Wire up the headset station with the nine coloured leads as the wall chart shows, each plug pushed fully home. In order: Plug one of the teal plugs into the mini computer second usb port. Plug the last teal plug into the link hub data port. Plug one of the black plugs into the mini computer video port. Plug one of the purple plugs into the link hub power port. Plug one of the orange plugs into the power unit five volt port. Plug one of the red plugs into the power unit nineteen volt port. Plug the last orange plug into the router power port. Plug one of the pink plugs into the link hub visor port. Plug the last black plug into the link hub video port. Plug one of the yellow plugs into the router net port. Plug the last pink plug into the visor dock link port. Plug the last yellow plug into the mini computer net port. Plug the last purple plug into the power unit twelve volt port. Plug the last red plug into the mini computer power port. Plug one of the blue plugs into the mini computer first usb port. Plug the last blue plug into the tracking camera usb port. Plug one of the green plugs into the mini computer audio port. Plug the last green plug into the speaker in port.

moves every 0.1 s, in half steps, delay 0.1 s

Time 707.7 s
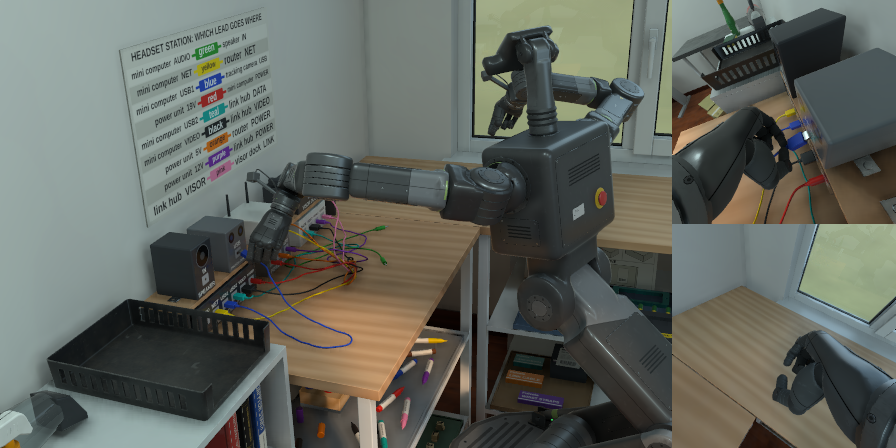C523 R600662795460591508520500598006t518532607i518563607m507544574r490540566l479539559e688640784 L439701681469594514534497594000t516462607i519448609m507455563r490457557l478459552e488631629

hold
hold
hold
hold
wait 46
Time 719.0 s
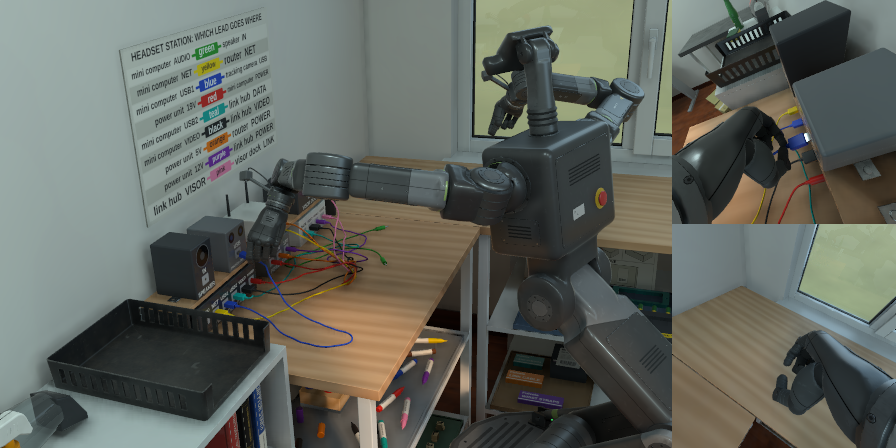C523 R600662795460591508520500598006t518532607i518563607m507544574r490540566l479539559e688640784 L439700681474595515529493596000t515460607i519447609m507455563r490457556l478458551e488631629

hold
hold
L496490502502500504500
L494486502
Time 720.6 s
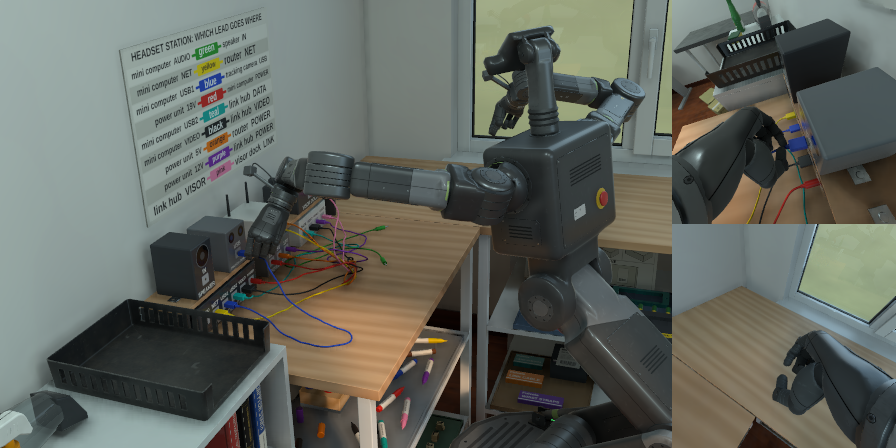C523 R600662795460591509520499598006t518532607i518563607m507544574r490540566l479539559e688640784 L437697681465592516529494596000t512459607i519446609m507455563r490457556l478458551e488630629

L485496513503502508500
L483496511
hold
hold
L494496504t511473475i508530473
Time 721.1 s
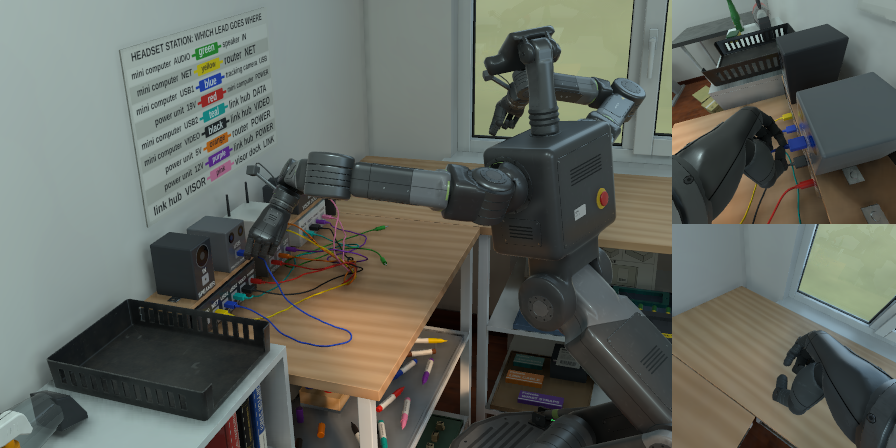C523 R601662795460591509520499598006t518532607i518563607m507544574r490540566l479539559e688640784 L437697682461590517529494596000t511458606i519445608m507455563r490457556l478458551e488631629

L504498496500500500500t511473476i507529475
L506498496t510480484i506523482m500501503r500501502l501500501
Lt507496495i501506494m500501506r500502506l501502505
Lt505510500i499492499m500503508l501501505
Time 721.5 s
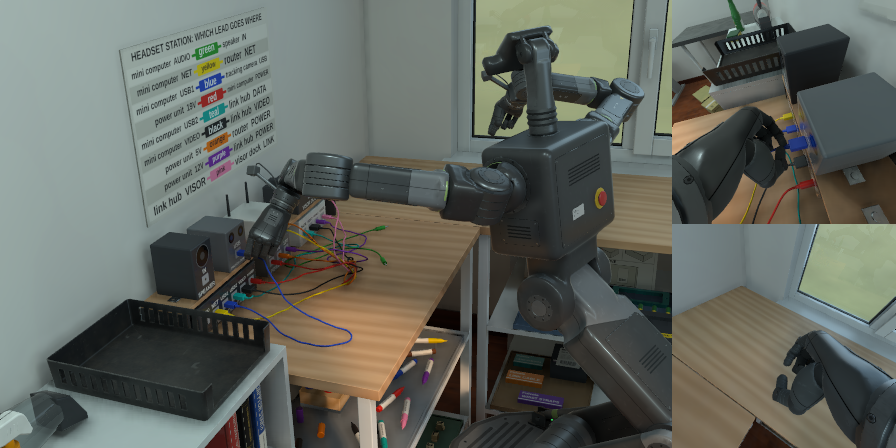C523 R600662795460591508520500598006t518532607i518563607m507544574r490540566l479539559e688640784 L437698682461590517528494596000t512458606i519446608m507456564r490458557l478459551e488631628

Lt506512501i499489500m500500505r500501507l501502507
Lt506512502i499489501m500500502
Lt501506501i499495501m500500502r500501503
Lt500501500m499500504r500500502
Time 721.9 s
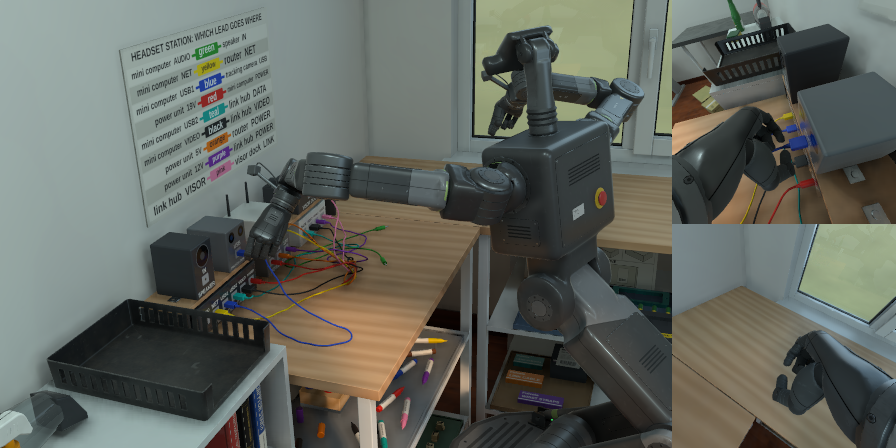C523 R600662795460591508520500598006t518532607i518563607m507544574r490540566l479539559e688640784 L437697682461590517529494596009t518470607i518436608m507457570r490459565l479461559e488631628

Li500501500
L504488496
L506476494
L515462493
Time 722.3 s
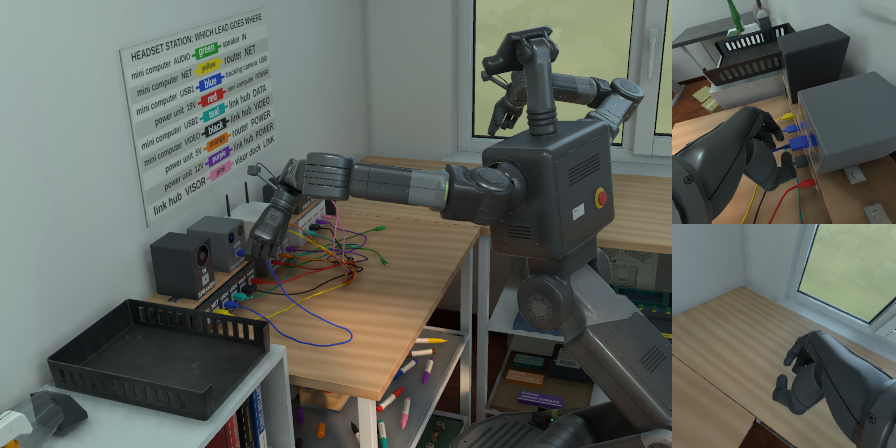C523 R600663795460591508520500598006t518532607i518563607m507544574r490540566l479539559e688640784 L438696682461590517529494596009t518470607i518436608m506457574r490459566l479461559e488630627

L525456488
L540458477t500497498i500504498m500500499r500500499
L555464466500498500500t500499500i500502500m500499500r500501500
L575470461500492500500t500496498i501504498r500500499e511486459
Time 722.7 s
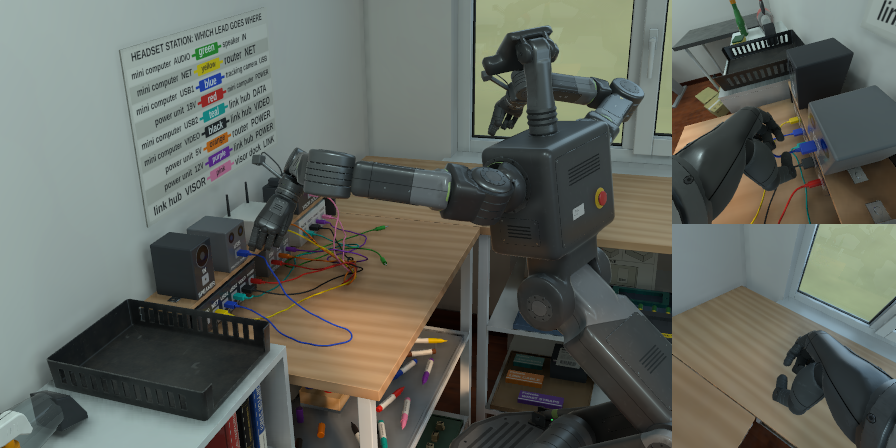C523 R600662795460591508520500598006t518532607i518563607m507544574r490540566l479539559e688640784 L442689680461590517529494596008t518470607i518436608m506457574r490459566l479461559e489628623

L591470465500482498500t500500501i500500501r500500501e510482471
L594478479498472498500m500500501r500499500
L589484497496464496500r500500501
L579496514496460496500t500501500e500472556
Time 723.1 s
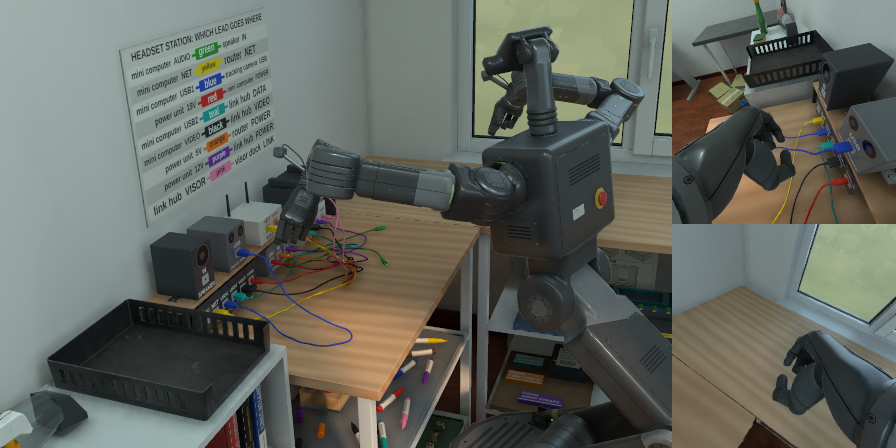C523 R600662795460591509520499598006t518532607i518563607m507544574r490540566l479539559e688640784 L460684673459590512516494599006t518468607i518438608m506456574r490459566l479461559e491624619

L570502523498458496500e503466568
L562504529498458496500e507464571
L558506530498458494500r500500499e507474571
L554508532500458494500
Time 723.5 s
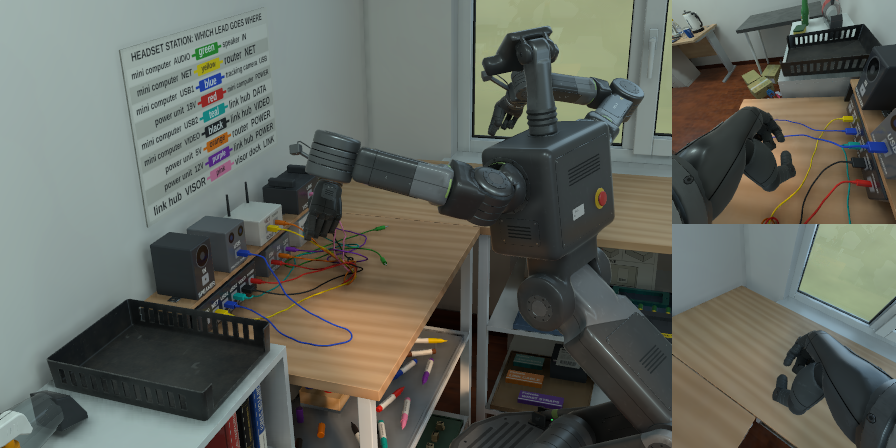C523 R600663795460591508520500598006t518532607i518563607m507544574r490540566l479539559e688640785 L474684677460592499488496599006t518469606i518438608m506457574r490460567l479461559e491618633

L550508532500460496500
L548510532500460496500
L544510531500460496500
L542510533502460494500
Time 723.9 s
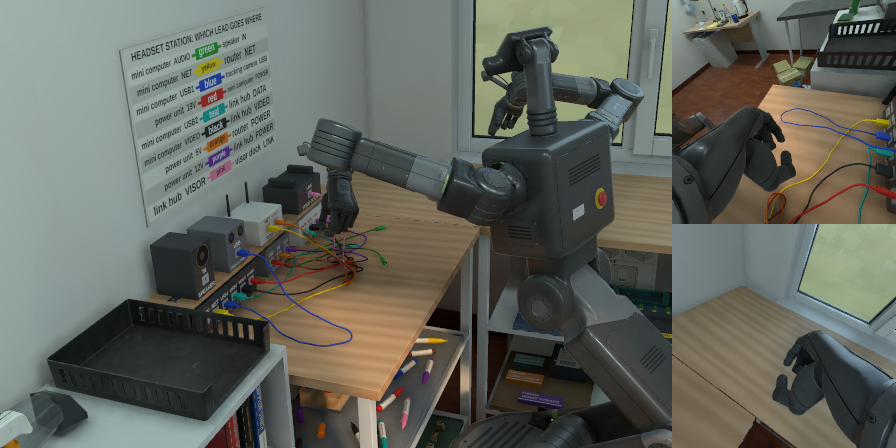C523 R600662795460591508520500598006t518532607i518563607m507544574r490540566l479539559e688640785 L484686684464593488461497592006t518469606i518438608m506457574r490460566l479461559e492619643

L540512535502460496500
L540512535502460496500
L540514535502460496500
L536514535502460496500
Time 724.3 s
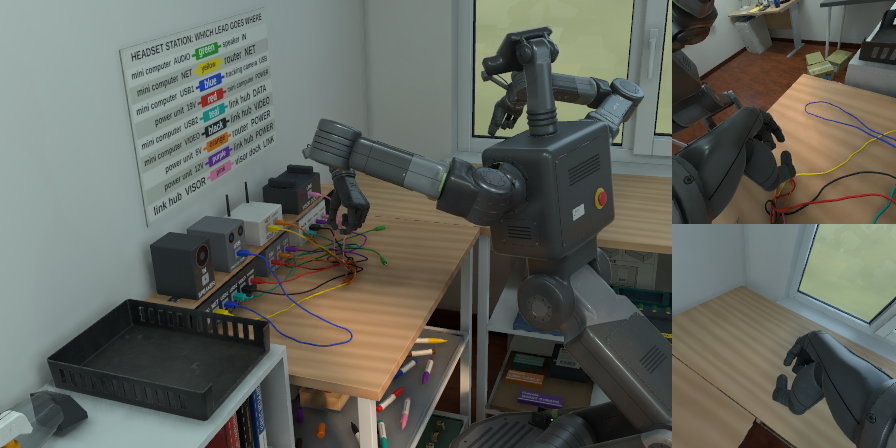C523 R600663795460591508520500598006t518532607i518563607m507544574r490540566l479539559e688640785 L492689691471594480437497577006t518469606i518438608m506457574r490460566l479461559e492621651

L534516535502460496500
L533516537502460496500e504510528
L533516539504460496500
L531518540504460496500
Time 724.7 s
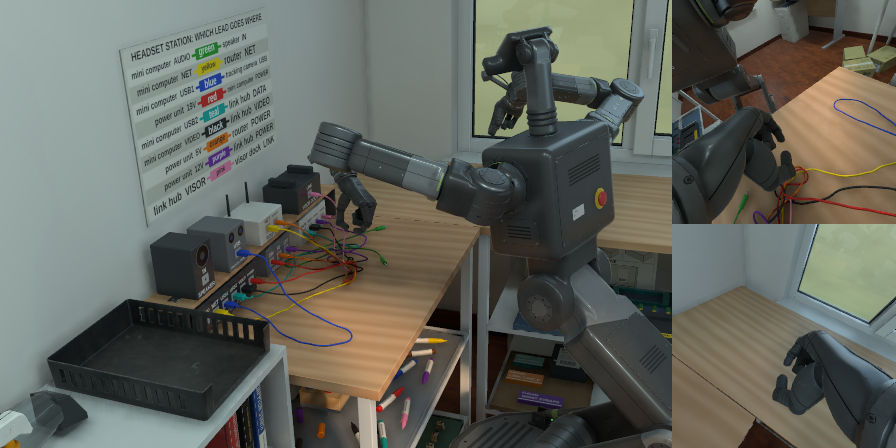C523 R600663795460591508520500598006t518532607i518563607m507544574r490540566l479539559e688640785 L498692697479594474420498560006t518469606i518438608m506457574r490460566l479461559e492624655

L529520540504460496500
L529524540504460498500
L529524544504460498500e497532516
L529526546504460498500e497534516
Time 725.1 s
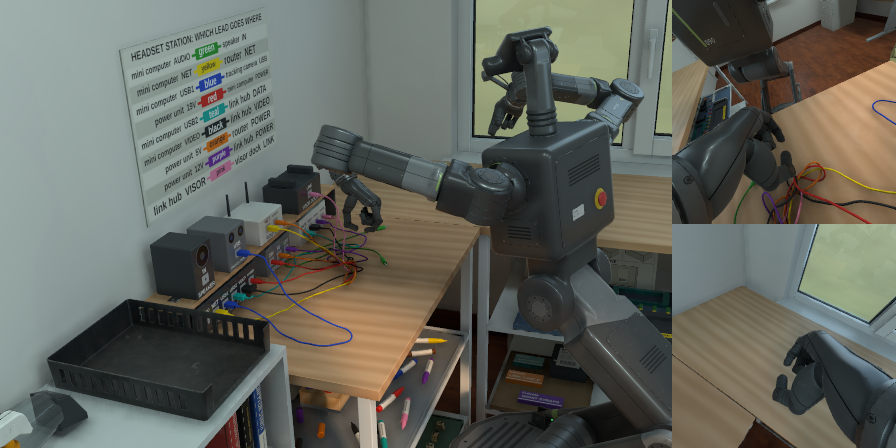C523 R600662795460591508520500598006t518532607i518563607m507544574r490540566l479539559e688640785 L506697707489595472405498532006t518469606i518438608m506457574r490460566l479461559e492629660

L524528548504460498500e501526520
L524532552504462498500
L526536558504462498500
L525542568506460498500
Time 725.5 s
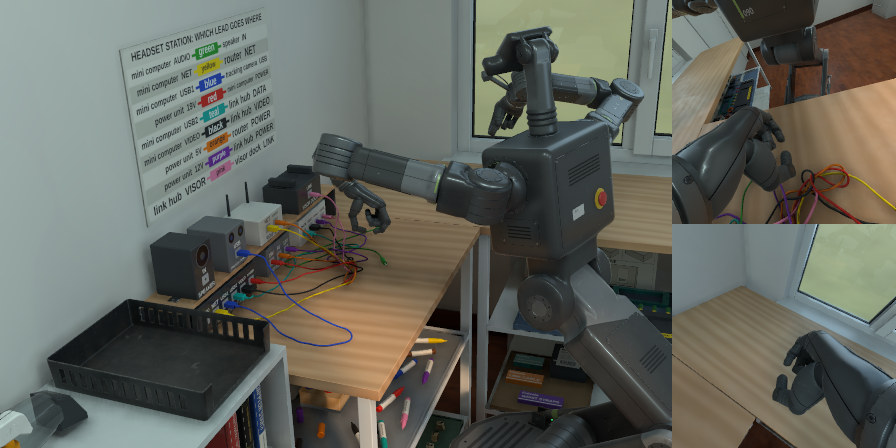C523 R600663795460591508520500598006t518532607i518563607m507544574r490540566l479539559e688640785 L510702716497596471400499509006t518469606i518438608m506457574r490460566l479461559e493632664

L525548572506462498500
L523548570504476500500
L521544566502490500500
L516534553
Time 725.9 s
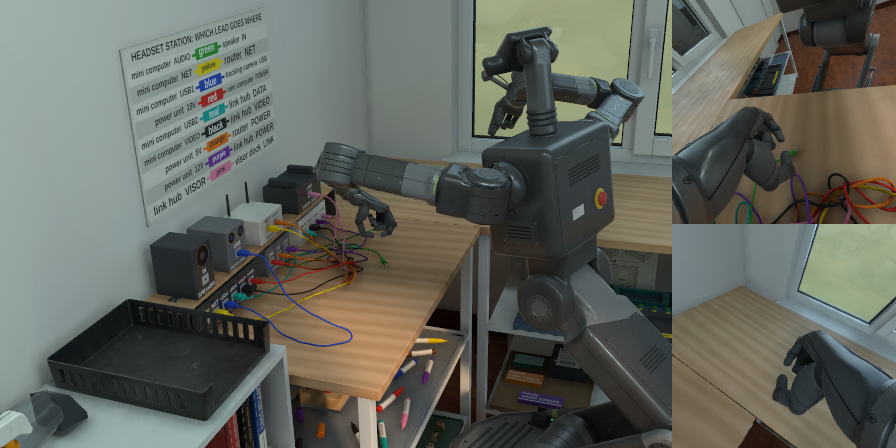C523 R600663795460591508520500598006t518532607i518563607m507544574r490540566l479539559e688640785 L515711730504596474401500485006t518469606i518438608m506457574r490460566l479461559e495640671

L511526539
L504514520
hold
hold
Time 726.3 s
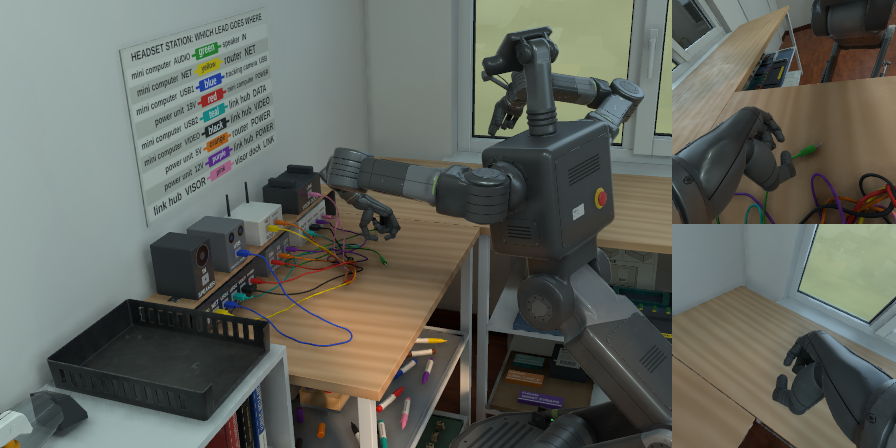C523 R600663795460591508520500598006t518532607i518563607m507544574r490540566l479539559e688640785 L518717739504596474401500484006t518469606i518438608m506457574r490460566l479461559e500646680

hold
L500498498
hold
hold
L501510492500498500500
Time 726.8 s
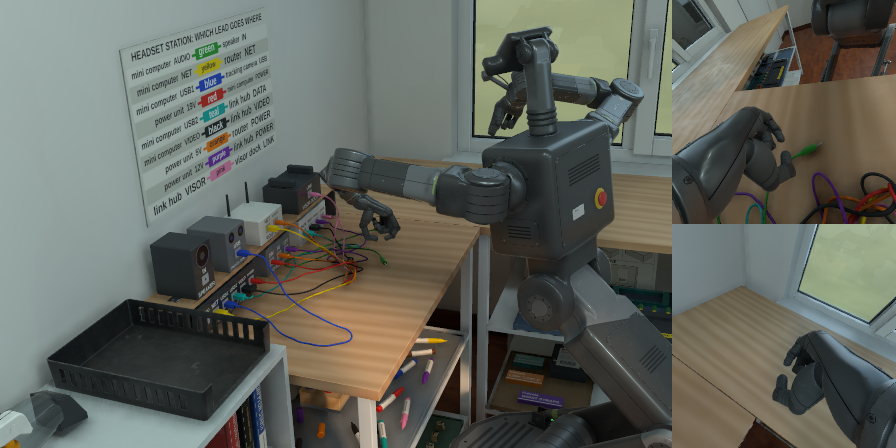C523 R600663795460591508520500598006t518532607i518563607m507544574r490540566l479539559e688640785 L518717739504596474401500484006t518469606i518438608m506457574r490460566l479461559e500646680

L501522486500496500500
L499534484502494500500
L499538488502494500500
L501536492
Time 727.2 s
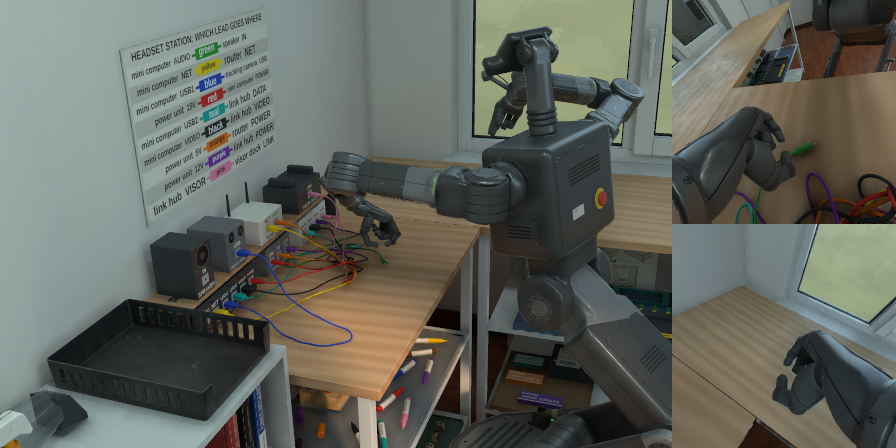C523 R600662795460591508520500598006t518532607i518563607m507544574r490540566l479539559e688640785 L518723737505597475402500481006t518469606i518438608m506457574r490460566l479461559e498648678

L500526494500498500500
L500520494
L501520492
L501516492
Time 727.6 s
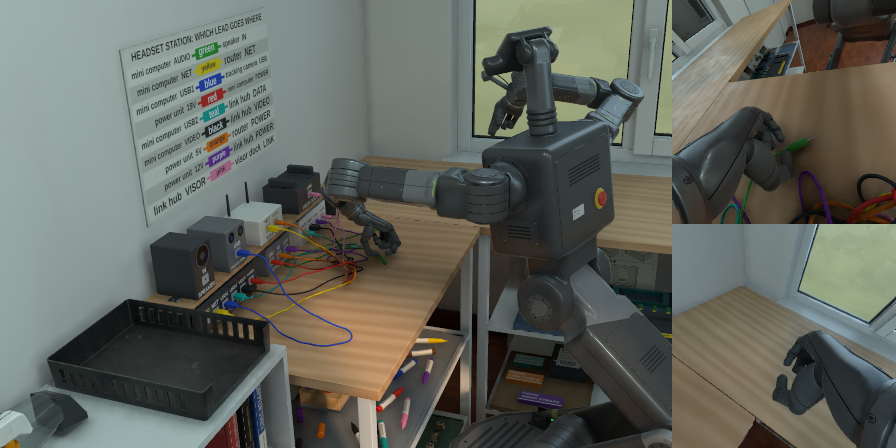C523 R600663795460591508520500598006t518532607i518563607m507544574r490540566l479539559e688640785 L518728737505597475402500480006t518469606i518438608m506457574r490460566l479461559e498651678

L500510494
hold
hold
Lt500497500i500503500
Lt500495500i501505500
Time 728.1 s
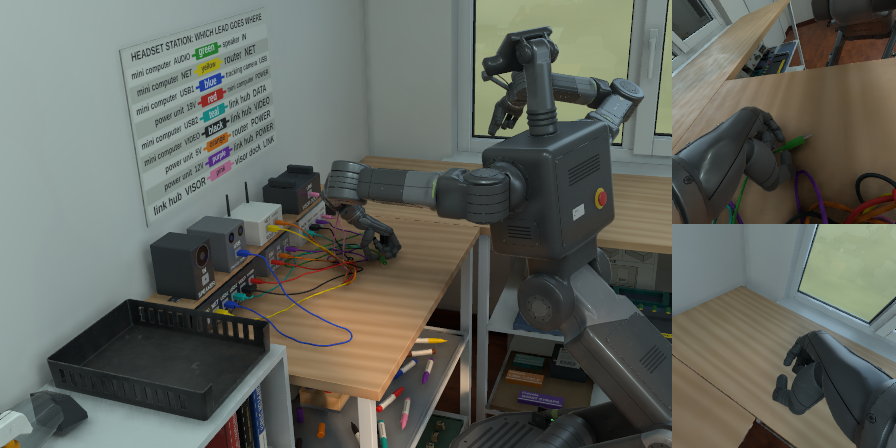C523 R600662795460591508520500598006t518532607i518563607m507544574r490540566l479539559e688640785 L518730736505597475402500480006t518468606i518438608m506457574r490460566l479461559e498652678

hold
Li501505500
Li500505500
Lt500499500i500505500
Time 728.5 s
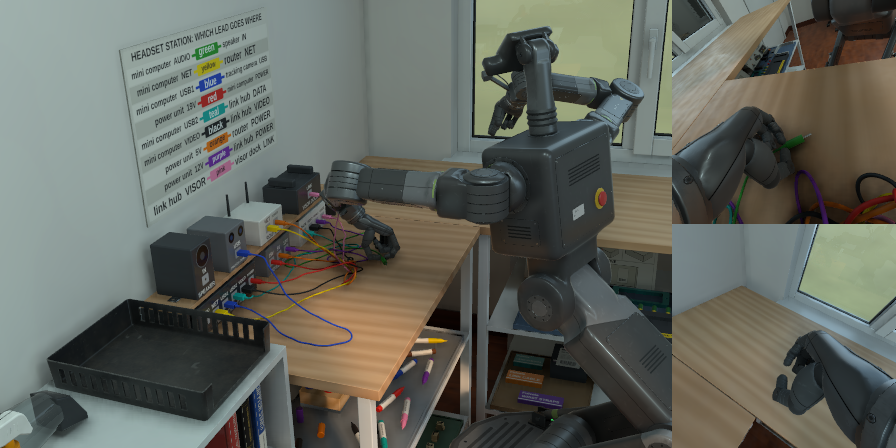C523 R600663795460591508520500598006t518532607i518563607m507544574r490540566l479539559e688640785 L518730736505597475402500480000t518464606i519444608m506457574r490460566l479461559e498652678

Lt500498498i500505497
Lt502486491i503514490m500500497r500500498l500499498
Lt503476482i505521481r500500497l500500497
Lt502480486i504518486m500500497l501500497
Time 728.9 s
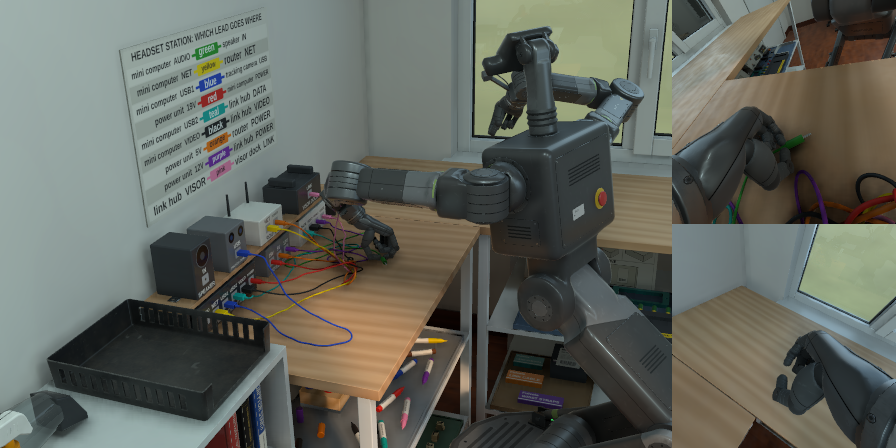C523 R600663795460591508520500598006t518532607i518563607m507544574r490540566l479539559e688640785 L518730736505597475402500480000t518462605i519447606m506457572r490460564l479461558e498652678

Lt502484491i503515491m500500497r500500497l501499498
Lt502488494i502512494m500500497r500500497l501499498
Lm500500497l500500498
Lt502486492i503513492m500500497r500500497l500500498
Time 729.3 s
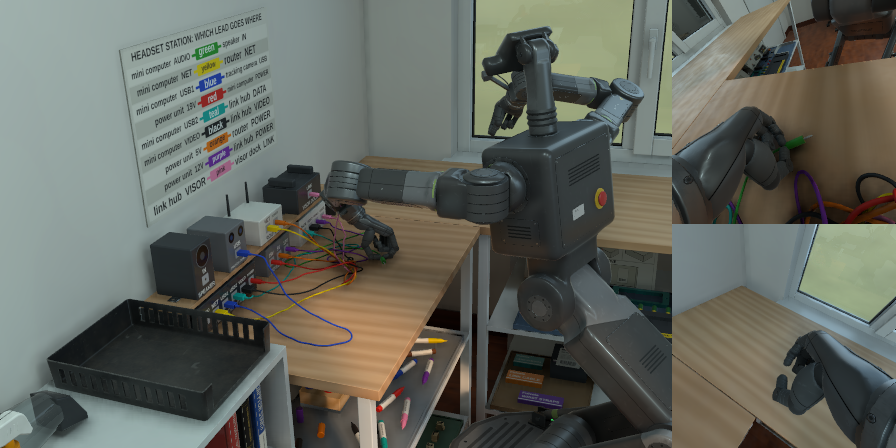C523 R600662795460591508520500598006t518532607i518563607m507544574r490540566l479539559e688640785 L518730736505597475402500480000t518462606i519448607m506457569r490460561l479460555e498652678

hold
Lm500500497r500499497l500499498
L500494498
L500490498i503513492m500500497l500499498
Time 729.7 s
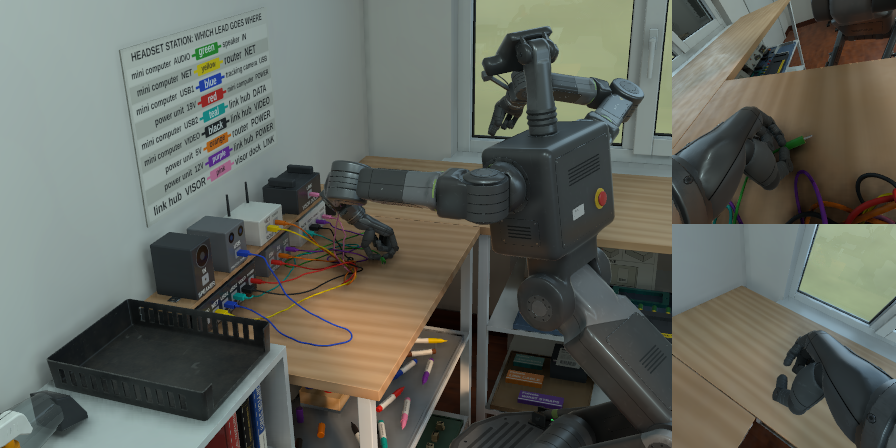C523 R600663795460591508520500598006t518532607i518563607m507544574r490540566l479539559e688640785 L518730736505597475402500480000t517462606i519448607m506456565r490459558l479459552e498652678

L500480498m500499498r499499498
L500472498
L503466488
L510470469m500499499r500498499
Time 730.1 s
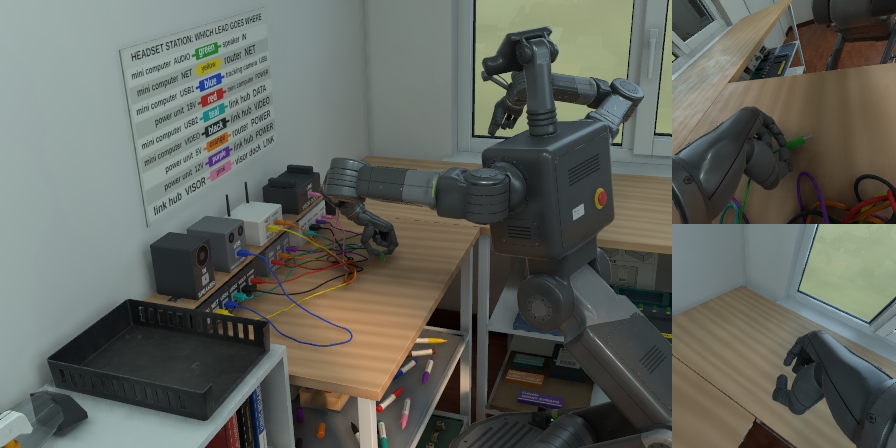C523 R600663795460591508520500598006t518532607i518563607m507544574r490540566l479539559e688640785 L518726736505597475402500480000t517462606i519448607m506456563r490458556l478459551e497649676

L516472443
L518470423e469456432
L517466409t502484491i503514491l500499500e470452424
L515466401
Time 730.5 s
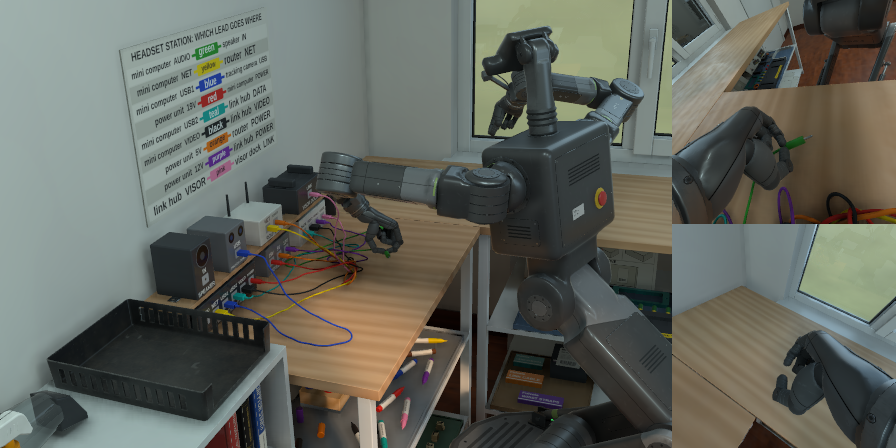C523 R600662795460591508520500598006t518532607i518563607m507544574r490540566l479539559e688640784 L521720722505597475402500480000t517462606i519448607m506455562r490457556l478459551e492641664

L512472397500504500500t503481488i504517488
L504474394500514500500t504478485i505519485
L494480393498524502500t504476483i505522483
L488484397496532504500t505474480i506524480
